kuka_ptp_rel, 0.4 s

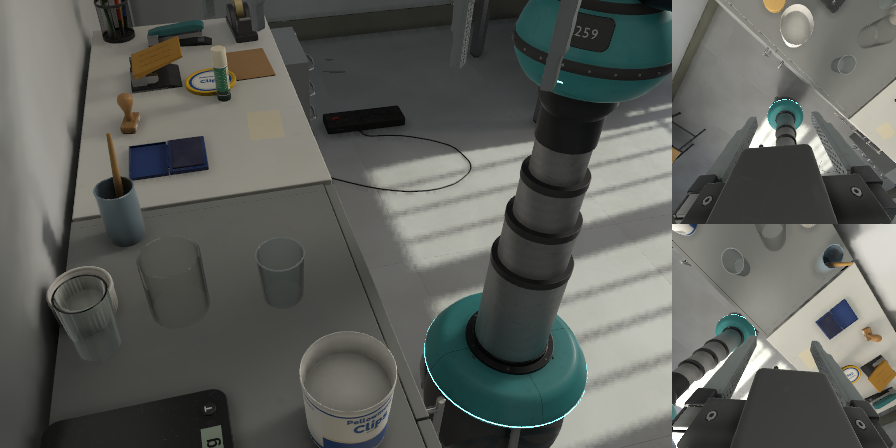R joints 9 108 3 98 111 -98 11, 304 -439 340, 3 2 -100, -4 -100 -2, 80. L joints 128 10 -102 73 -53 97 -118, 401 -22 410, 0 0 -100, 0 -100 0, 80. Torso joints 295. Camera 961 126 686, -65 -39 -65, -51 86 0

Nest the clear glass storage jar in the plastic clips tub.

R: PTP_REL {A1 11.66, A2 -10.32, A3 -10.07, A4 -4.45, A5 -8.55, A6 0.52, A7 -0.01}
L: PTP_REL {A1 -0.03, A2 0.02, A3 -0.01, A4 -0.08, A5 -0.02, A6 0.03, A7 -0.09}
